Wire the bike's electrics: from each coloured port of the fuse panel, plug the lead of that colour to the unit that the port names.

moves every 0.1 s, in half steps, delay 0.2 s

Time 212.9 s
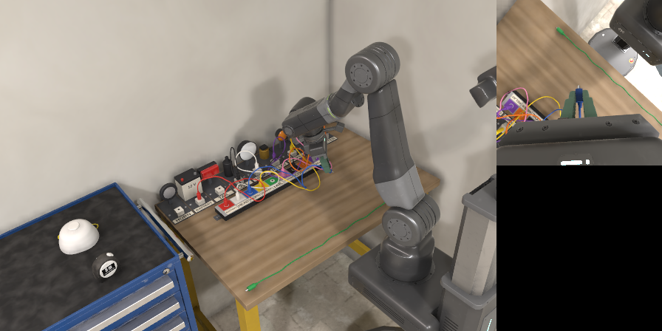C536 R534753578526597497486500401013e558636523

R402496462504504521500
R402496462504504521500
R404496460502502520500
R402496462502502520500
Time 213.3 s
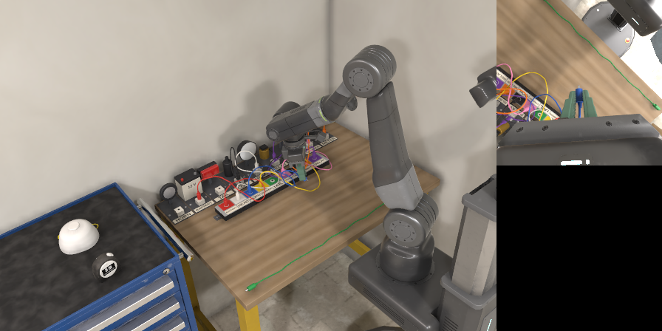C536 R512752570511599499485500401013e555635518

R401498463504504521500
R401498466504504521500
R401498473502502520500
R399496485503502518500
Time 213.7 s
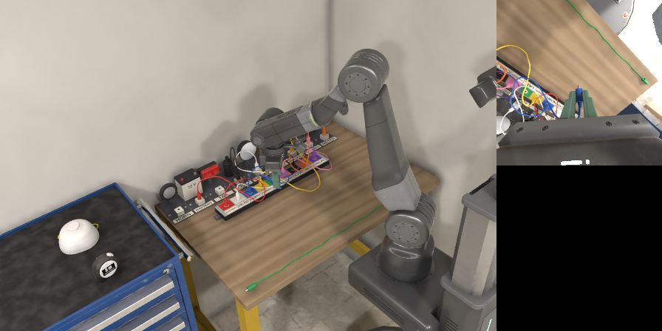C536 R490751561496600501483500401013e550636515

R397498496505504519500
R396498508504504521500
R400498521504502521500
R404498535505502519500
